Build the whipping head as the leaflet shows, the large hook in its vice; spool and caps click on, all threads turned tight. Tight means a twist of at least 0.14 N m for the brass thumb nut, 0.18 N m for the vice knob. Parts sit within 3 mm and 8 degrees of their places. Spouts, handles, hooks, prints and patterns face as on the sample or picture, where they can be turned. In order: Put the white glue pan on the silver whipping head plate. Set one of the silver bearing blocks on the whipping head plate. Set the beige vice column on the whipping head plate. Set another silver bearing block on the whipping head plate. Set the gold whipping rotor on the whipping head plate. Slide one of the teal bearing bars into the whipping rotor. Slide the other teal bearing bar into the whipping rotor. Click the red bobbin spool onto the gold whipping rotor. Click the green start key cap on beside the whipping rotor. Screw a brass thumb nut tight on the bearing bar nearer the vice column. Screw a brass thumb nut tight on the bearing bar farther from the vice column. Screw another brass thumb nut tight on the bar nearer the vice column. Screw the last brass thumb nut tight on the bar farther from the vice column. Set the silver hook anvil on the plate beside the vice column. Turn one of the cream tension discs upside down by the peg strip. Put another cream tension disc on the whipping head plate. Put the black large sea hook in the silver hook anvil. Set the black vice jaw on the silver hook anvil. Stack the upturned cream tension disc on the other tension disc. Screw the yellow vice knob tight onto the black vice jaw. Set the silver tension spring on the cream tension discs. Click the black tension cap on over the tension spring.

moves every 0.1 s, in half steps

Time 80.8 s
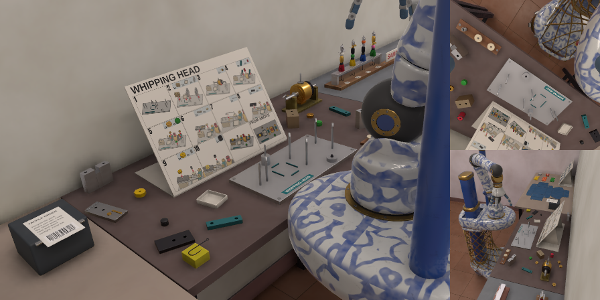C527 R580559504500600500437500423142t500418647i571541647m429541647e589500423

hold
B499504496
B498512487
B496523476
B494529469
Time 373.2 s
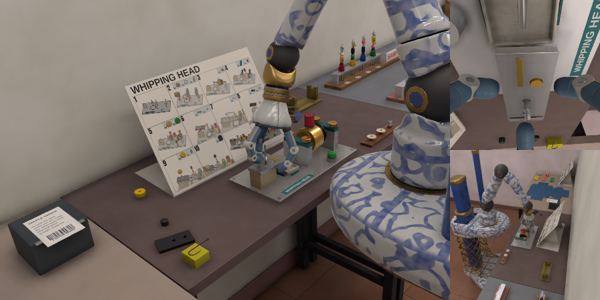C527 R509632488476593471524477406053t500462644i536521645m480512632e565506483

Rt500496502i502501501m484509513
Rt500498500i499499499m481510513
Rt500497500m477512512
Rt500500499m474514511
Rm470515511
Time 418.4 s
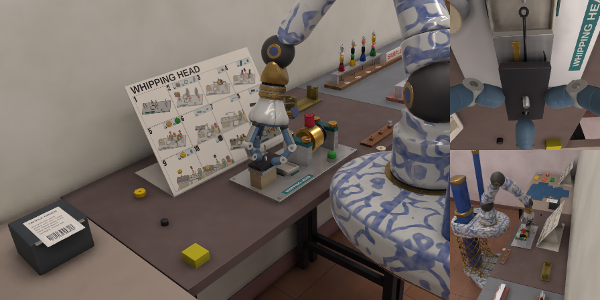C527 R508630486479594474525480405032t500471634i524515633m487507627e579513499

hold
R500500500
hold
Rt500507496i492492495
Rt500503499i498497499
Rt500499501i501500500
Rt500498502i502500500m499501500
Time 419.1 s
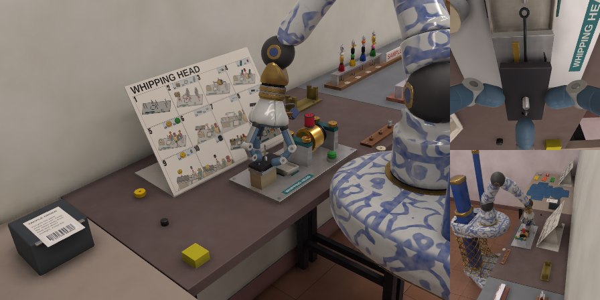C527 R507630486479594474526480405032t500471634i524515633m487507627e578513499

Ri502501500m498501500
Rt500498503i503501500m497502500
Rt500496506i506503505m492504502
Rt500490510i510505510m484509513
hold
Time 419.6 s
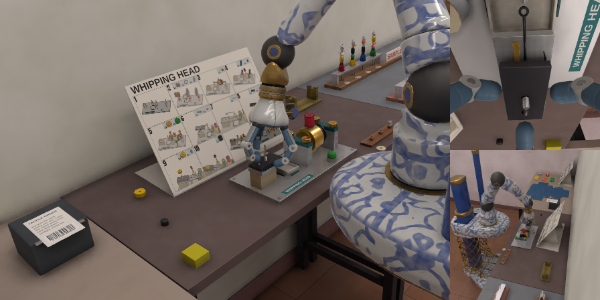C527 R507630486479594474526480405048t500464642i532519638m479512632e578513499

Rt500495503i504502505m486508511
Rt500499498
Rt500500498m495503503
hold
hold
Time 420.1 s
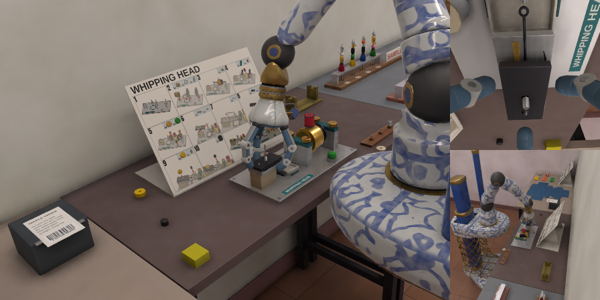C527 R507630486479594474526480405065t500459643i536521643m465520643e578513499

hold
R500498500
R500496500
R500494500
R500492500
R500492500
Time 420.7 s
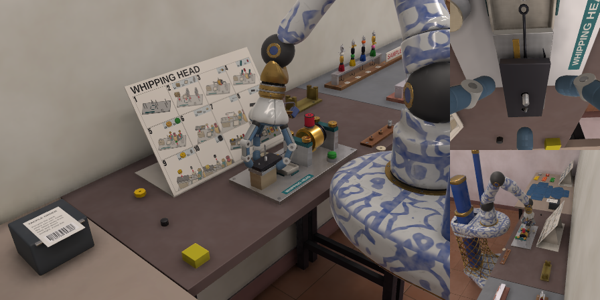C527 R507629486479594474526480405066t500459643i536521643m465520643e579512498

R500490500
R500488500
R500488500
hold
hold
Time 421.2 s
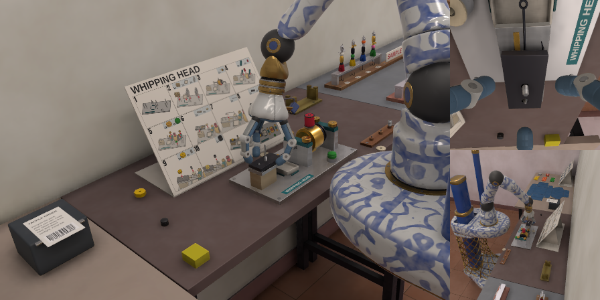C527 R507627486479594474526480405066t500459643i536521643m465520643e580511497

hold
R502482501499508498500t500504495i495497493m505498493
R508462502498518493500t500509491i490494489m509495489
R528446510496536486500t500512491i490494491m510494491
R548444520495552482500t500509494i491495495m509495495
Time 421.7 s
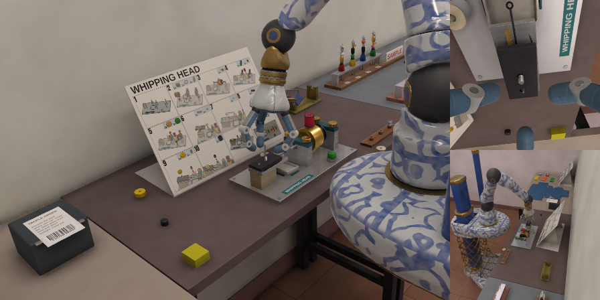C527 R510620487480595476512478403047t500468635i527516634m473516634e583507490

R571454530493564479500i498499499m502498499
R583472536493568479500i497498500m503498500
R591486540493570479500t500502500i498499500m502499500
R593494540495568480500t500494503i496498499m504498499
R595498541495568480500t500502500i499499500m501499500
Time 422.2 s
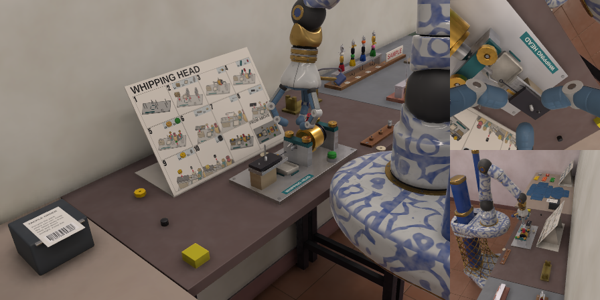C527 R531613496484597482452476416035t500472634i522513633m479512633e587498468

R596500543495570480500
R596500541497572481500
R595500541499570483500t500502499
R595498541500570484500
R594500543500570484500
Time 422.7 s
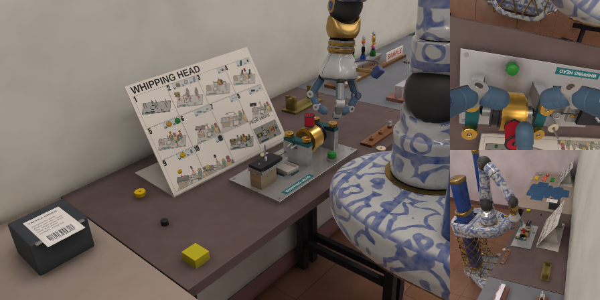C527 R555613507488599488409484462033t500475633i521512633m479512633e585497459

R595502541500570484500
R595506541500572485500
R591518540502572486500
R587534539504572487500
R572556532505572489500
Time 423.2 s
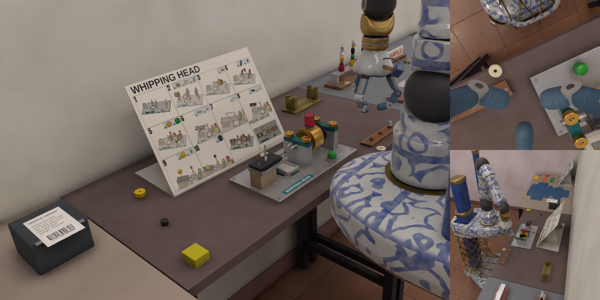C527 R578617518494600493403496525033t500475633i521512633m479512633e592498464

R555574526505570489500
R534586518505568489500
R518586509507564491500
R505570504506550493500
R500550500505534495500
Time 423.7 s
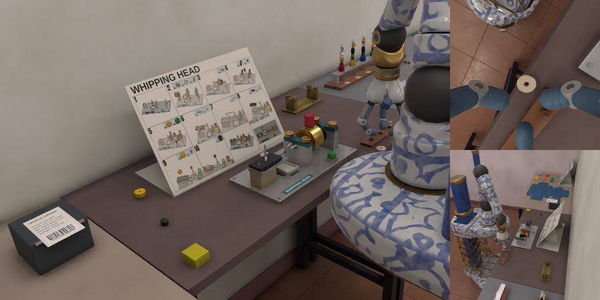C527 R587637522499600499432500573033t500475633i521512633m479512633e599504482

R498526499503518497500
R500508500
hold
hold
R496516499500508500500
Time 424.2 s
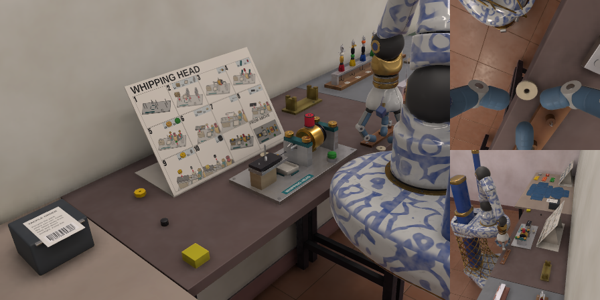C527 R587640522500600500438500578033t500475633i521512633m479512633e598505485

R495528496500514500500
R497532497500512500500
R499526498502508501500
R500516500
hold
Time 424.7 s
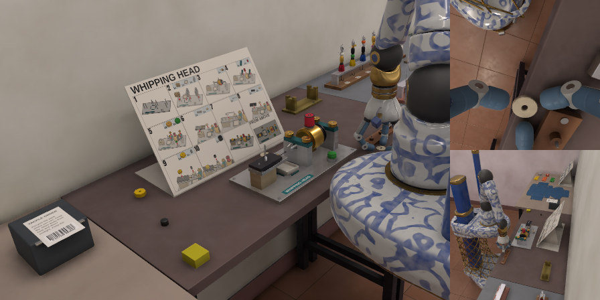C527 R586646522500600500445500583033t500475633i521512633m479512633e596508492

hold
Ri500501500
Rt500502500i497499500m503499500
Rt500505500i495498500m505498500
hold
Rt500504500i496497500m505497500
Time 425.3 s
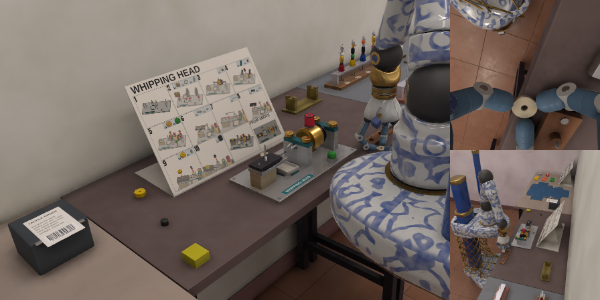C527 R586647522500600500445500583023t500480633i517510633m483510633e596508492

Rt500503500i496497500m504497500
Rt500503500i496497500m505497500
Rt500504500i495498500m505497500
Rt500501499i498499498m502499498
Rt500503497i495497496m504497496
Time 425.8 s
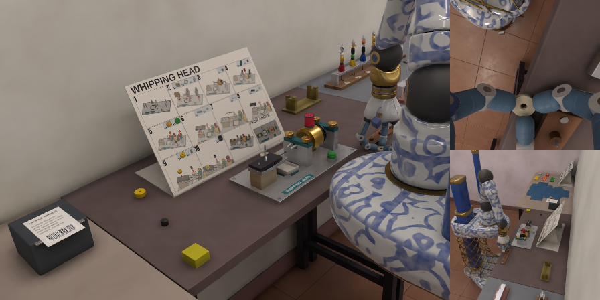C527 R586646522500600500445500583018t500482633i514509633m486508633e596508491

hold
Rt500503498i496497497
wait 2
R499498502
R498496501
R496492501
R496492501
